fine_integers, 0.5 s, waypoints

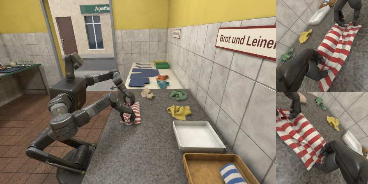R 496 -200 31, 1 0 -100, 95 31 0, 32, tips 15 23 124, 21 70 125, 4 70 125, -12 71 122, -28 73 109. L 495 28 31, 0 0 -100, -87 50 0, 33, tips 15 -23 125, 21 -71 125, 4 -71 125, -13 -71 122, -28 -72 109. Base. Camera 564 -1005 604, 1 91 -41, 100 -3 -3
49557,-19995,3108,18373,25418,21,3223,1542,2308,12424,2120,7049,12522,394,7013,12498,-1242,7080,12157,-2753,7259,10907,49467,2786,3064,-15764,27131,-51,3269,1522,-2299,12470,2128,-7052,12536,425,-7083,12538,-1268,-7081,12161,-2779,-7248,10883,0,0,0

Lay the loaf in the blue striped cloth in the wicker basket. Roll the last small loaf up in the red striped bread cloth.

49592,-20562,5320,18427,25390,29,6617,1537,506,12429,2124,8841,12528,391,8854,12506,-1244,8878,12164,-2709,8975,10922,49573,4137,6699,-15113,27243,-607,5059,1522,-1399,12470,2128,-7952,12536,425,-7983,12538,-1268,-7981,12161,-2779,-8148,10883,-5,-8,0
